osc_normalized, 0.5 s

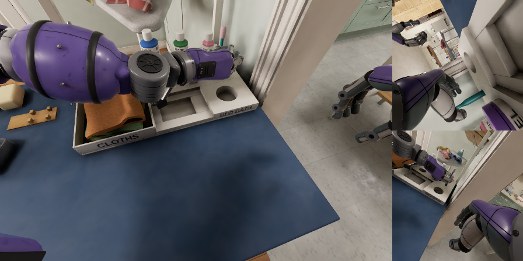R 405 -228 122, 0 0 -100, 94 35 0, 34, tips 15 22 124, 21 71 126, 4 71 125, -12 72 122. L 609 5 99, 98 -10 -19, 11 99 3, 38, tips 15 -20 125, 24 -73 125, 7 -73 125, -10 -40 66. Base. Head 8 56. Camera 197 10 356, 55 8 -83, 14 -99 0

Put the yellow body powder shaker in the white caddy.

[0.000, 0.000, 0.000, 0.000, 0.000, 0.000, 0.30, 0.000, 0.000, 0.000, 0.000, 0.000, 0.000, 0.000, 0.000, 0.000, 0.000, 0.000, 0.000, -0.116, 0.062, 0.197, 0.000, -0.002, -0.077, 0.21, 0.000, 0.000, 0.000, 0.000, 0.000, 0.000, 0.000, 0.000, 0.000, 0.000, 0.000, 0.000, 0.000, 0.000, 0.000, 0.000, 0.000]
